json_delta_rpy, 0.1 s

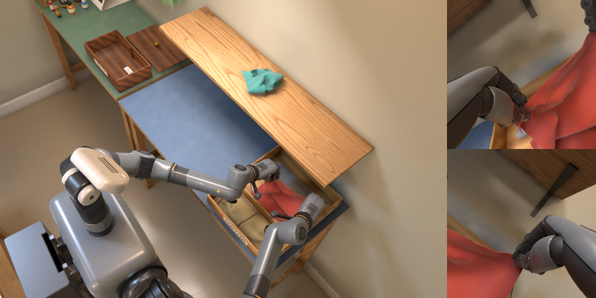R 726 -149 1003, 53 17 -83, 81 21 55, 0, tips 16 45 123, 24 51 125, 6 51 127, -13 47 121. L 691 29 957, 37 -6 -93, -93 -9 -36, 0, tips 16 -39 125, 24 -55 126, 6 -52 127, -13 -48 121. Base. Camera 42 -456 2259, 36 44 -82, 82 -57 5

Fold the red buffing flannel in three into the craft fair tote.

{"right": {"position": {"x": -1.7, "y": 0.2, "z": 5.6}, "rotation": {"roll": 0.6, "pitch": -1.9, "yaw": -0.6}}, "left": {"position": {"x": -1.2, "y": 0.5, "z": 8.4}, "rotation": {"roll": 0.3, "pitch": -3.5, "yaw": -0.4}}}
